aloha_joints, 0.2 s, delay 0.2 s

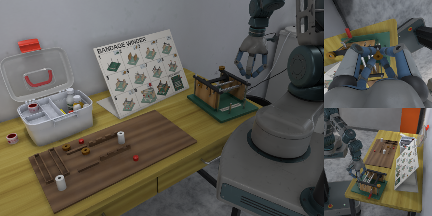R joints 102 -51 19 111 0 50 -148, 255 -440 162, 0 1 -100, -13 99 1, 22, tips 0 -20 157, 20 0 156, 0 21 157, -21 0 157. Torso joints 581. Base. Camera 32 637 624, 44 -73 -52, -86 -52 0
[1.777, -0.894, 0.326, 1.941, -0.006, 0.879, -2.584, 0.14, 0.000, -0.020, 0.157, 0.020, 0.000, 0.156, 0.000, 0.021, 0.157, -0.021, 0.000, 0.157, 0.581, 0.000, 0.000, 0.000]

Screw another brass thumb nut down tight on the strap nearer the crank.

[1.776, -0.888, 0.361, 1.946, -0.002, 0.838, -2.595, 0.04, 0.000, -0.016, 0.155, 0.013, 0.001, 0.153, 0.000, 0.013, 0.154, -0.013, 0.001, 0.154, 0.582, 0.000, 0.000, 0.000]
